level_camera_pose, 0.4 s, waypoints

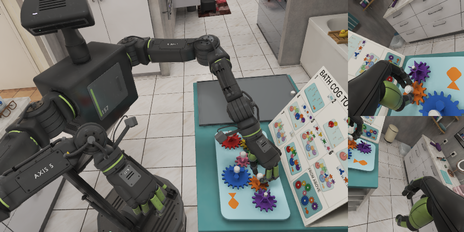R -134 556 334, -1 100 0, 82 1 -58, 45, tips 15 17 124, 24 76 125, 7 77 125, -10 40 66, -22 39 59. L 187 670 471, 0 100 1, -61 -1 79, 17, tips 14 -29 124, 24 -61 125, 6 -61 125, -10 -43 56, -22 -42 51. Base. Camera 738, -8 64 76, 99 12 0
R467639333499600500582501442045t500500500i500500500m500500500r500500500l500500500 L547668368500600501439499579017t500500500i500500500m500500500r500500500l500500500 B500500500

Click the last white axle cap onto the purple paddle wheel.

R467639333500600499582500443045t500499499m500501500 L547665368500600501439499579029t500504500i499492501m500493500r500502508l500502505
